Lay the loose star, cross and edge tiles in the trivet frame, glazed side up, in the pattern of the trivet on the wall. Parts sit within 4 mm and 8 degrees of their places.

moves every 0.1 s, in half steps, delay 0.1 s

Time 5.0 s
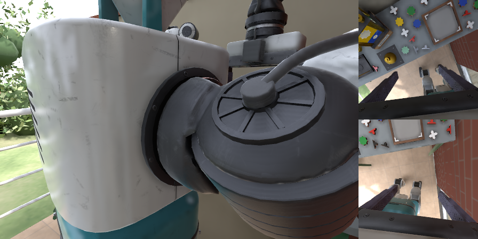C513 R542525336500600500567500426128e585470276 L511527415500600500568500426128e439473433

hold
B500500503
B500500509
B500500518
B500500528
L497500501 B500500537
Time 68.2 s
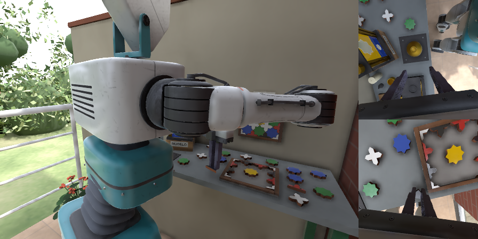C513 R546588411500600500565500424015e583514346 L465553461500600500452500412070e397504486

R594496456500474500500
R595498454498474499500
R597500455498472499500
R593502458501472498500
R575508465501476498500
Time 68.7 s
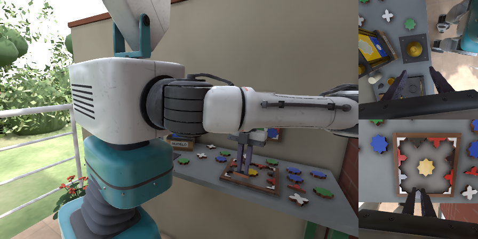C513 R572587399499600500582501443015e586514325 L465553461500600500452500412070e397504486

R552512474499482497500
R528510487498490499500
hold
hold
hold
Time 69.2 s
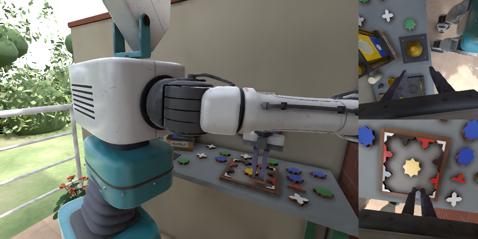C513 R579589395500600500587500450015e585514321 L465553461500600500452500412070e397504486

hold
R500506500e500494504
R500514500
R500522500
R500528500500502500510
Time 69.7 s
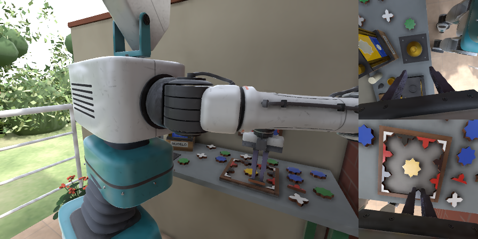C513 R579592395500600500587500450015e586514321 L465553461500600500452500412070e397504486

R500518500500502500508
hold
hold
hold
hold
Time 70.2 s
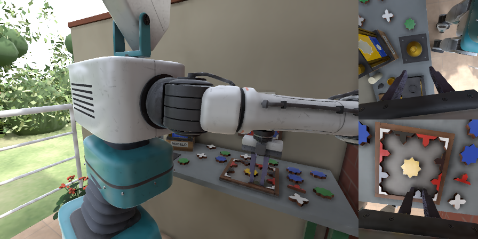C513 R579594395500600500586500449024e585515321 L465553461500600500452500412070e397504486

hold
hold
R500484500
R504472500500500500505
R529476499500504500500
R557486496500508500500
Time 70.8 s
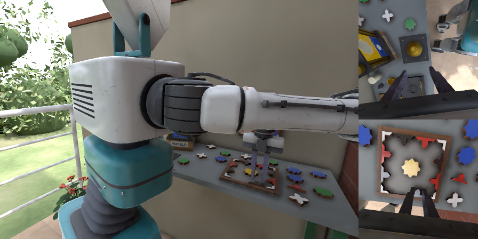C513 R581590395500600500586500448023e586514321 L465553461500600500452500412070e397504486

R584492496500510500500
R602494495500512500500
R609496494500514500500
R606500495501512498500
R587510495499510497500
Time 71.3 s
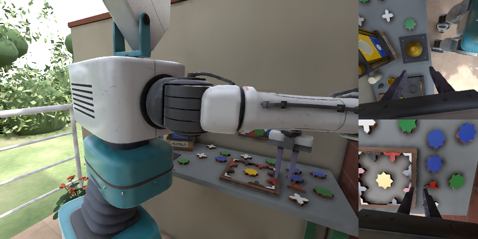C513 R608589394499600500579501439028e586514322 L465553461500600500452500412070e397504486

R562516496499508497500
R534512498501506498500
R511504501501502498500
hold
hold
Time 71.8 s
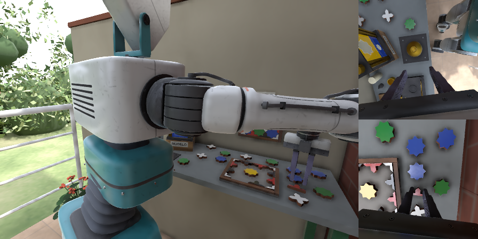C513 R616591393500600500577500436028e586515325 L465553461500600500452500412070e397504486

hold
hold
R500522500
R500538500500500500472
R501530498
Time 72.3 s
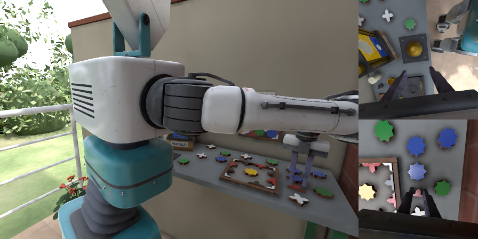C513 R616595393500600500577500436028e586517325 L465553461500600500452500412070e397504486

hold
hold
hold
R500500500
R500496500
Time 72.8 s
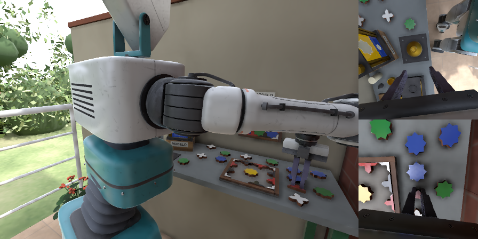C513 R616596393500600500577500436015e586517325 L465553461500600500452500412070e397504486

R500476500
R495458502
R475462506500498500500
R454474509500494500500
R432484512500492500500e502486492
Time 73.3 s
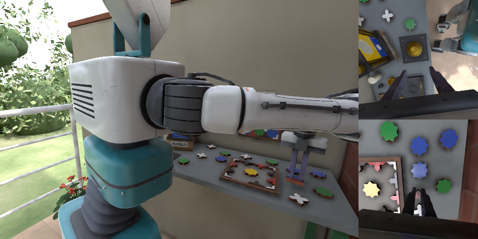C513 R611589394500600500578500438015e586514323 L465553461500600500452500412070e397504486

R417490516499492502500
R410496517499492502500
R408498516499492502500
R408500516499492502500
R410500517499490502500
